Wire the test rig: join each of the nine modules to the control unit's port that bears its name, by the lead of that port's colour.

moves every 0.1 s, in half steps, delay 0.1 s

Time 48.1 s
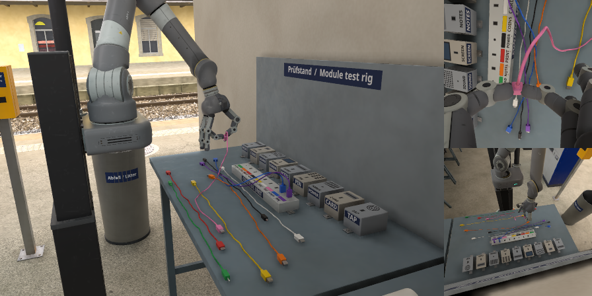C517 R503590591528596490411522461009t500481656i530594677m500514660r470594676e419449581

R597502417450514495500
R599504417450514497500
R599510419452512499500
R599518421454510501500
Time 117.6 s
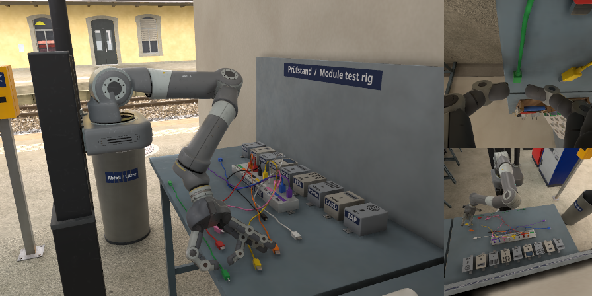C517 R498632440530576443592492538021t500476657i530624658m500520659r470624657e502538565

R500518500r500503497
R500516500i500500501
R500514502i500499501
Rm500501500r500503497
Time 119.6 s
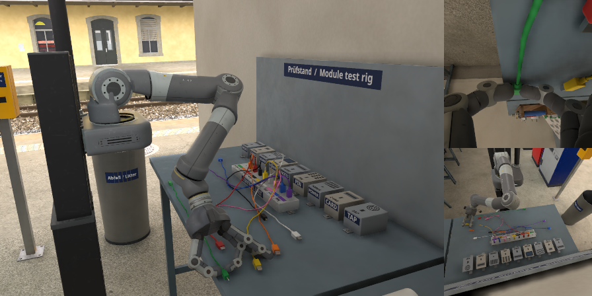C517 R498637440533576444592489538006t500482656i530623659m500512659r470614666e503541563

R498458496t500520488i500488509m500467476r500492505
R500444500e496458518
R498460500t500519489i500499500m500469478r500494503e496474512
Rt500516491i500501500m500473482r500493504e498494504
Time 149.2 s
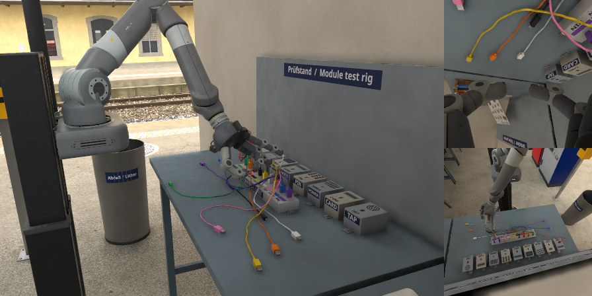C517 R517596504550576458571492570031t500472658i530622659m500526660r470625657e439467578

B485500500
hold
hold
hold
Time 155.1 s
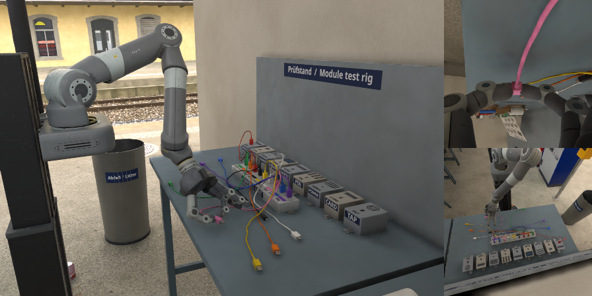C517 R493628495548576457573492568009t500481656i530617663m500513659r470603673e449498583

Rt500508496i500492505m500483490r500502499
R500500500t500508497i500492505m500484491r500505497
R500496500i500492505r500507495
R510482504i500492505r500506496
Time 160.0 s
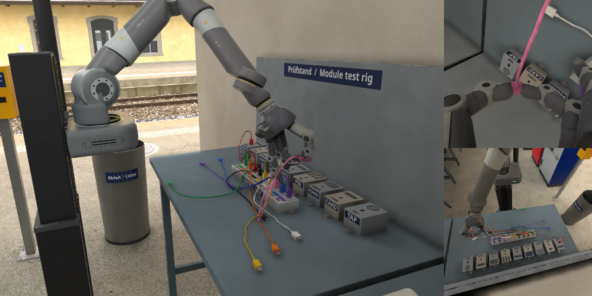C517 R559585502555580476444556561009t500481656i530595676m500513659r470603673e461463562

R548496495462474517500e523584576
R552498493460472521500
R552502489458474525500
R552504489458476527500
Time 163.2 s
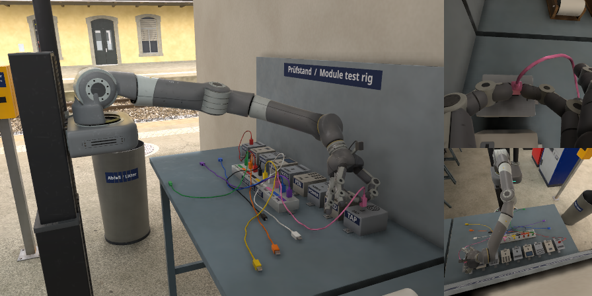C517 R601616493521564426405496469010t500480656i530594676m500513659r470606671e492547558

R500508500
R500506500
Rt500510495m500483490
Rt500512494m500480488r500501499
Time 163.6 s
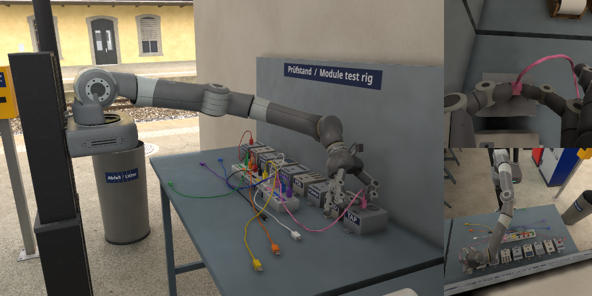C517 R601617493521564426405496469010t500480656i530594676m500513659r470607671e492547557

Rt500514493m500477485
Rt500516491m500474482
Rt500518490m500471480
Rt500520488m500468477
R500508500
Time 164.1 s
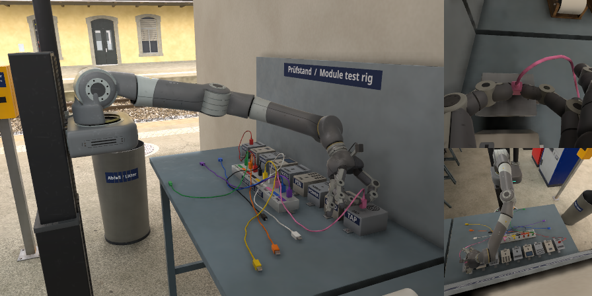C517 R601618493521564426405496469009t500481656i530594676m500513659r470604673e492547557

R500512500
R500516498t500519488
R500516498
R498518500
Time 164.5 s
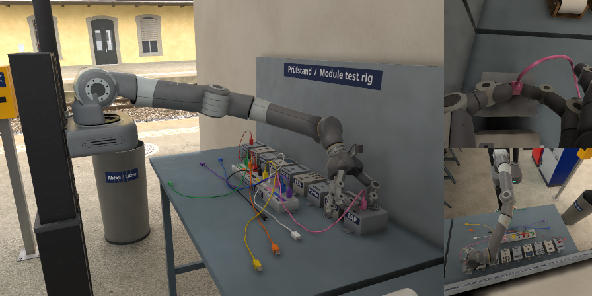C517 R601619493522564426405496469009t500481656i530594676m500513659r470603673e492548556

R500522498
R500526498
R500524496
R498520498
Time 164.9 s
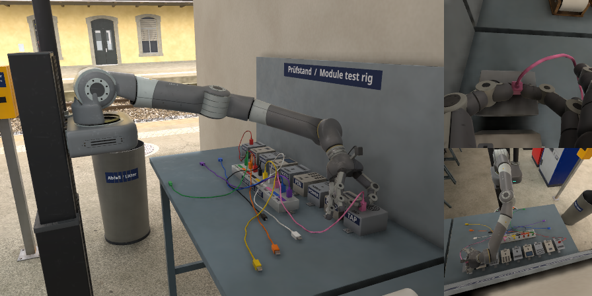C517 R601620493522564426405496469009t500481656i530594676m500514659r470603673e492549555

hold
hold
R500514498t500514493m500476485r500503498
R500508498t500504498m500492496r500501499
R500506498t500499500m500500501r500501500
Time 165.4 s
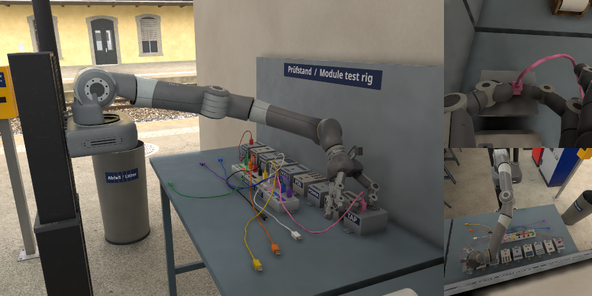C517 R601620493522564426405497469009t500481656i530594676m500514659r470603673e492549555

Rt500497500m500502500
Rt500496500m500502500
R498502500t500496500i500502499m500504500r500503498
R496480512502500498500t500492502i500515492m500510500r500511492
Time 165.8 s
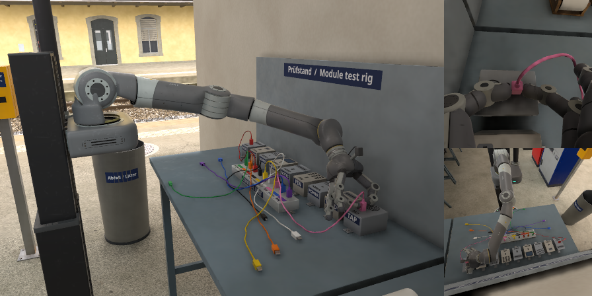C517 R601621493521564426405496469014t500478656i530594676m500516660r470603673e492549555

R494460524508500496500t500494501i500520489m500509500r500513491
R492454526520500488500t500498501i500517490m500505500r500516488
R492458516532500480500t500500501i500514490r500512491
R492460510540500477500i500512491r500508493
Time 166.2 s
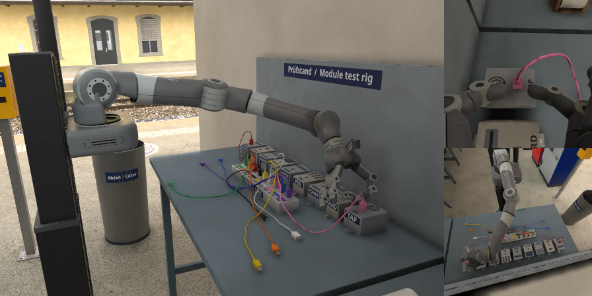C517 R600614497525568431405503469029t500472657i530612667m500525660r470616664e490542564

R492460508544500473500
R494454506544500473500i500506496r500502498
R494444506542500477500r500505496
R486422502528500486500e484394484
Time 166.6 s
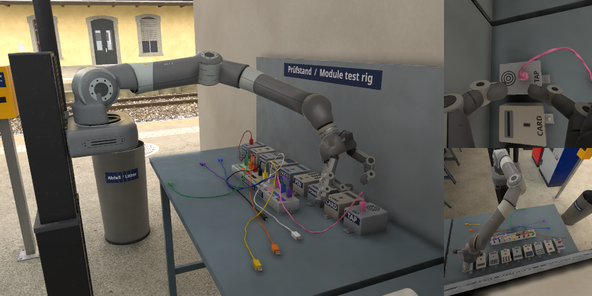C517 R599605499540580456409532475028t500473658i530624658m500524660r470621661e487518570

R474400496508502500500r500503497
R446420481496502510500i500501499
R415466455490504514500
R401506437488506516500i500502498
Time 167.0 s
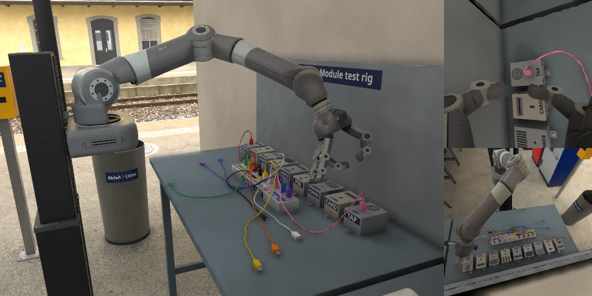C517 R592587498543583464410538479028t500473658i530623658m500524660r470625657e481499570

R399528433486506520500
R401538437484506522500
R399540437484506520500
R399538435484506520500
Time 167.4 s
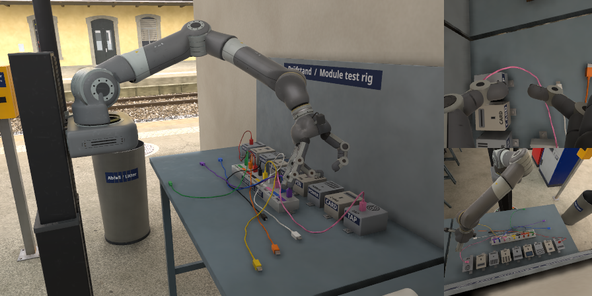C517 R570592484531584454405524480028t500473658i530623659m500524660r470625657e478497574

R399538435484506522500
R401542437486506520500
R403546439486506520500
R405554439486506518500
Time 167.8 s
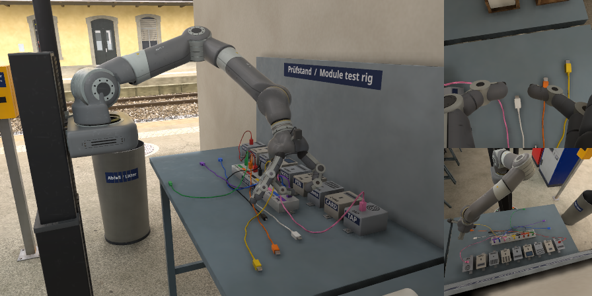C517 R547600470517581444402508481028t500473658i530623659m500524660r470625657e478501577

R409562443488504516500
R419570449490504512500
R429574455492502508500
R443564463496502506500
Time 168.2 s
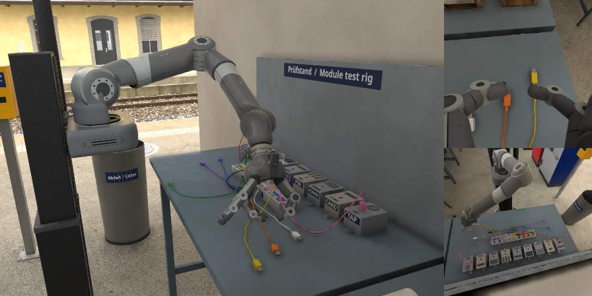C517 R527614457506577437401495485028t500473658i530623659m500524660r470625657e482510576

R458548473
R476528488
R492510496
hold
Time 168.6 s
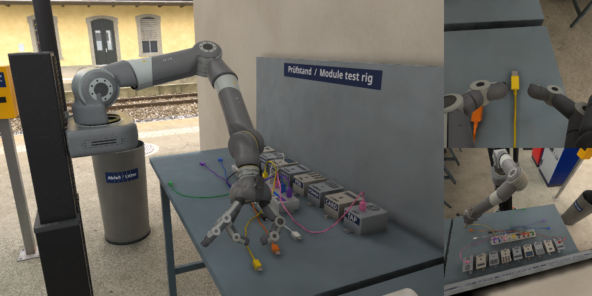C517 R517624451503576435401492485028t500473658i530623659m500524660r470625657e486513570

hold
R502528492500496500500t500502500i500502498m500499500
R502554484500492500500t500503499i500501499m500496499r500499501
R502552484500494500500t500501500i500502498m500499500r500501500
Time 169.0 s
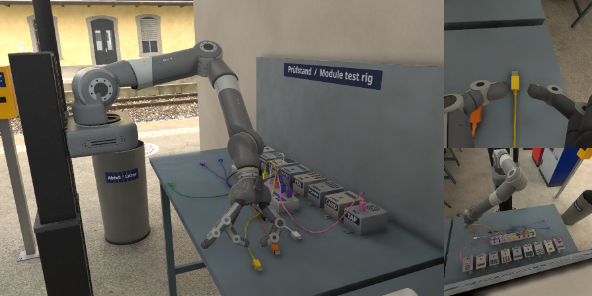C517 R517627451504576436402492484028t500473658i530623659m500524660r470625657e487514568

R502538492t500504498i500501499m500493497r500497503
R500526500t500500501i500504496m500501501r500500499
R500518502i500504496
R500512500t500499501r500502498
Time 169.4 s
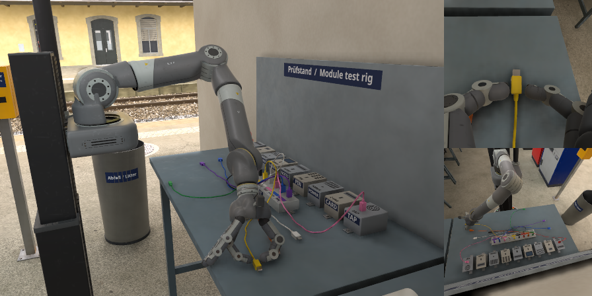C517 R518637449506576436402492482021t500476657i530621660m500520658r470623659e490517562

R500514500i500505496
Rr500502498
Rt500498502i500503497r500504496
Rt500497502
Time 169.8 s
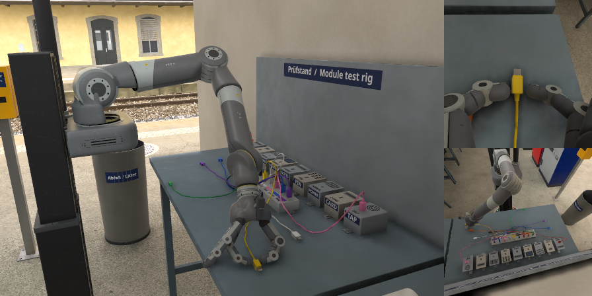C517 R518637448506576436402492482023t500477656i530624657m500523660r470624657e491518562

Rt500497503r500502498
Rt500501503m500496500r500499500
R498512502t500503502m500495500
Rm500495500
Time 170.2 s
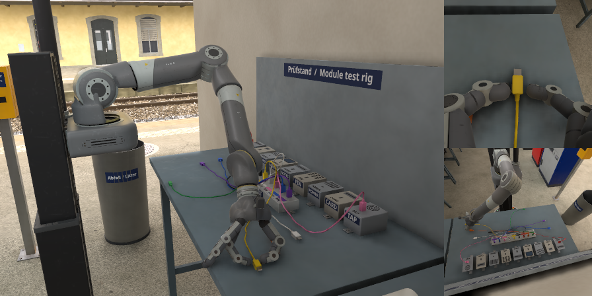C517 R518637448506576436402493482022t500477656i530625656m500522660r470625656e491517561

Rt500503501m500495500
Rm500495500
Rt500502502m500495500
Rt500501500i500499501m500494497r500499501
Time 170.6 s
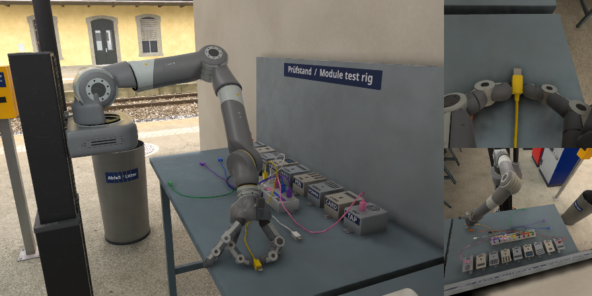C517 R518637449506576436402492482015t500479656i530625656m500517660r470625657e491517562

Rt500509495i500493506m500482488r500496503
Rt500517490m500472479r500493506
Rt500519489i500493506m500470477r500489509
R500508500t500520490i500492506m500469479r500488510
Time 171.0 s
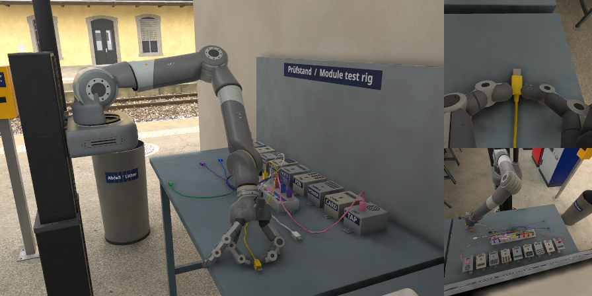C517 R518637448505577436402492482010t500481655i530620661m500514658r470624658e491518562

R502498500i500492506r500488510
R506482500i500492506m500469478r500488509
R508456500t500519489i500492505m500468477r500489508
R504442502i500492505
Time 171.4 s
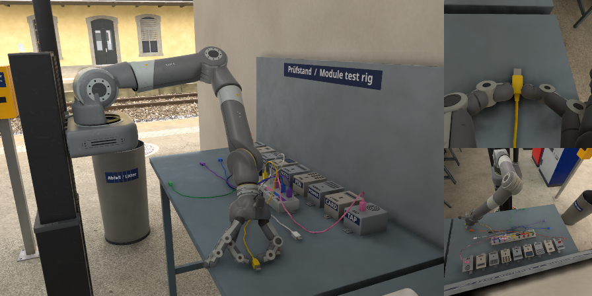C517 R517636448504577436402490482009t500482656i530612667m500514660r470617664e490518563

R500460502t500518489i500492505m500470478r500493505
R498486500t500515492i500492505m500474483r500492505
Rt500511494i500491504m500478487
Rt500508496i500494503m500483491r500497501
